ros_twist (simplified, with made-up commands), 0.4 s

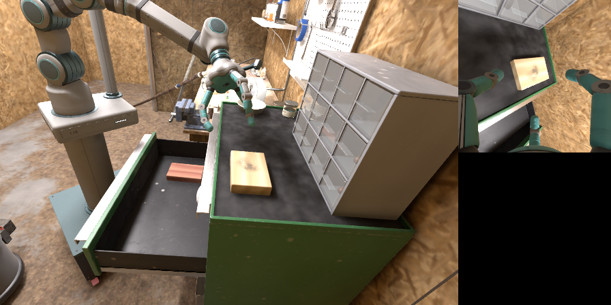R 726 255 429, 71 -29 -64, -2 -92 39, 138, tips 0 -79 179, 68 39 179, -69 40 179. Camera 1098 -174 693, -55 62 -56, 70 71 10

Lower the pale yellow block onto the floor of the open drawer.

twist: {linear: {x: 0.104, y: -0.017, z: 0.000}, angular: {x: 0.02, y: -0.01, z: -0.54}}
gripper: {position: 0.139}
thumb: {thumb_x: 0.000, thumb_y: 0.000, thumb_z: 0.000}
index: {index_x: 0.000, index_y: 0.000, index_z: 0.000}
middle: {middle_x: 0.000, middle_y: 0.000, middle_z: 0.000}
